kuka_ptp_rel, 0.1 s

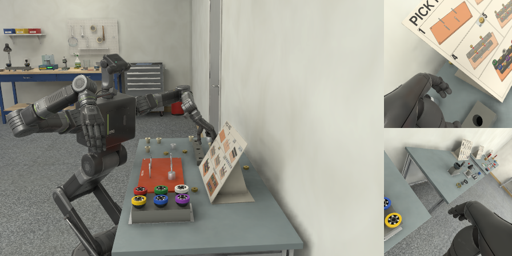R joints 132 71 -93 101 -104 97 -128, 472 -430 322, 0 0 -100, 88 -47 0, 96, tips 15 -12 123, 21 106 124, 4 106 125, -13 107 122, -28 104 102. L joints 128 78 -122 130 59 -73 75, 431 335 117, 0 0 -100, -95 -30 0, 54, tips 15 -12 124, 23 -81 126, 6 -81 125, -10 -40 66, -21 -39 60. Torso joints 225. Base. Camera 1460 -1210 706, -57 78 -26, 81 59 -1

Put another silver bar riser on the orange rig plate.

L: PTP_REL {A1 -1.14, A2 1.29, A3 0.10, A4 -3.24, A5 -0.42, A6 1.92, A7 -2.49}
L: GRIP(54.3)
